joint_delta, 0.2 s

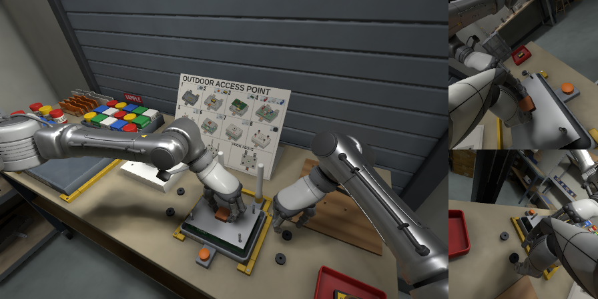R joints 47 55 -39 89 107 -93 -83, 593 -305 51, 1 0 -100, -50 87 0, 23, tips 14 24 134, 16 78 135, 7 47 80, -11 44 71. L joints 74 25 -73 93 90 -54 -21, 574 -134 71, -1 1 -100, 15 99 1, 29, tips 15 -27 134, 26 -71 135, 7 -72 135, -11 -47 60. Torso joints 744. Base. Camera 262 -271 573, 71 28 -64, 32 -95 -6

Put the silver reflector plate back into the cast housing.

R500500500499500500500499t500501500i500500500m500500500r500499500 L497500499498498502498485t501479495i499510497m500511496r500500500
